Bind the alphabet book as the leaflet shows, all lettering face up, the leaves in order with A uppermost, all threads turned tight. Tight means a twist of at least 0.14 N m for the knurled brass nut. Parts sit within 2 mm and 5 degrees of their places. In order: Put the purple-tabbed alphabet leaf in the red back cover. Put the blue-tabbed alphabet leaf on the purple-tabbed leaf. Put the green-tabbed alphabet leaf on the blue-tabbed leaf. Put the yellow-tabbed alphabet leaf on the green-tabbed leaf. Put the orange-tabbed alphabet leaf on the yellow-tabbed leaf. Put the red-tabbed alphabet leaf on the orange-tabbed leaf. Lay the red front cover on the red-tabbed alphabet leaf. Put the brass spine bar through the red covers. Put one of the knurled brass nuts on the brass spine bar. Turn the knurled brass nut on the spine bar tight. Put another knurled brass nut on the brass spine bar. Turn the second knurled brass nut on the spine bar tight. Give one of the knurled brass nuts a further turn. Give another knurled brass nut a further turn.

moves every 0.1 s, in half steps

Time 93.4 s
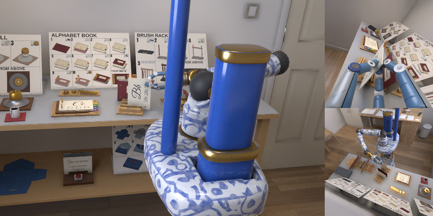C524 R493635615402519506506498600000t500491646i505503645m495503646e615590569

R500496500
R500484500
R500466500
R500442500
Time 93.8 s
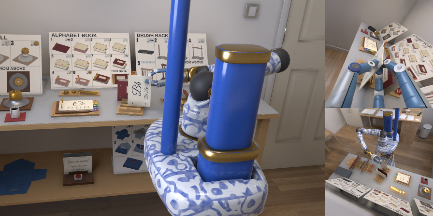C524 R493630615402520506505498600000t500491646i505503645m495503646e615587568

R500420500
R500404500
R496402500497500499500
R476432503483502491500
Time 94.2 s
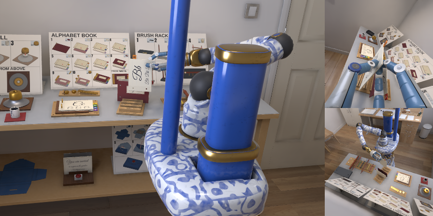C524 R492611615402522506506500600000t500491646i505503645m495503646e613572563

R450472507467506485500
R431506513459512478500
R424526518457518475500
R421530517460526475500
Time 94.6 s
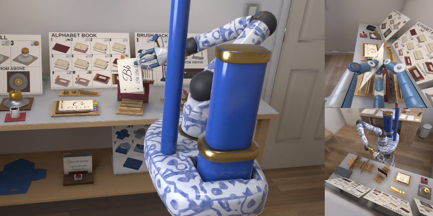C524 R480612617407536504514525596000t500491646i505503645m495503646e596555570

R418524519462534476500
R416512515465540477500
R416504511467544480500
R419498504471546483500
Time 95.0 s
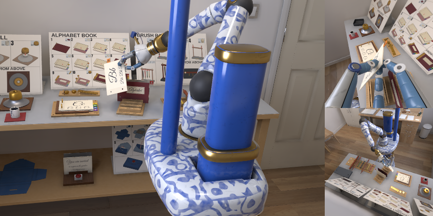C524 R460616621418555517547547575000t500491646i505503645m495503646e573541574

R424494497473550486500
R427490488476552491500
R434488479476554496500
R444490473477554497500
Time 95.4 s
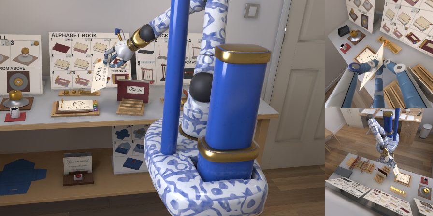C524 R445615618431564533571556542000t500491646i505503645m495503646e550530567

R450492467478554499500e400462422
R459494459479554501500e424476439
R469496456480554502500e450490467
R479506454483556503500
